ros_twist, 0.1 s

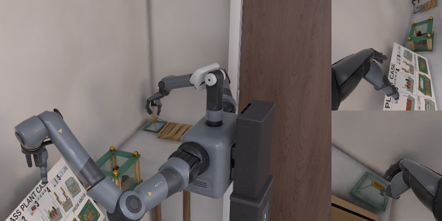R 639 -552 96, 0 0 -100, 100 7 0, 33, tips 17 22 124, 26 71 124, 6 72 125, -13 40 66. L 450 499 333, 1 -1 -100, -76 64 -1, 96, tips 17 13 122, 29 -106 123, 6 -107 125, -18 -107 121. Camera -452 1290 1015, 44 -81 -39, -88 -47 -3

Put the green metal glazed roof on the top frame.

right_twist: {linear: {x: -0.010, y: 0.003, z: -0.060}, angular: {x: 0.00, y: 0.00, z: 0.00}}
right_gripper: {position: 0.026}
right_thumb: {thumb_x: 0.000, thumb_y: 0.030, thumb_z: -0.010}
right_index: {index_x: 0.000, index_y: 0.000, index_z: 0.000}
right_middle: {middle_x: 0.000, middle_y: -0.010, middle_z: -0.010}
right_ring: {ring_x: 0.000, ring_y: 0.000, ring_z: 0.000}
left_twist: {linear: {x: 0.000, y: 0.000, z: 0.000}, angular: {x: 0.00, y: 0.00, z: 0.00}}
left_gripper: {position: 0.096}
left_thumb: {thumb_x: 0.000, thumb_y: 0.000, thumb_z: 0.000}
left_index: {index_x: 0.000, index_y: 0.000, index_z: 0.000}
left_middle: {middle_x: 0.000, middle_y: 0.000, middle_z: 0.000}
left_ring: {ring_x: 0.000, ring_y: 0.000, ring_z: 0.000}
